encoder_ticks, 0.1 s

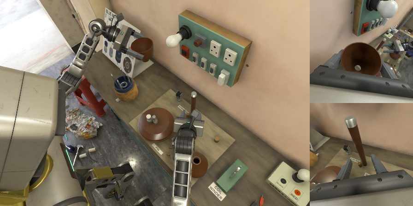R joints 37 20 -43 99 -144 52 5, 560 5 904, 64 59 -50, 68 -73 0, 57. L joints 41 50 -2 93 -92 80 -30, 543 318 1078, 61 -62 -50, -71 -70 0, 96. Torso joints 381. Base. Camera 298 -295 1624, 19 52 -83, 83 -54 -14
2470,2273,1561,3171,408,2638,2109,57,2512,2615,2026,3106,1000,2963,1707,96,381,0,0,2048

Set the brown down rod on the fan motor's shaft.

2475,2262,1557,3149,407,2628,2102,57,2512,2615,2026,3106,999,2963,1707,93,381,0,0,2048
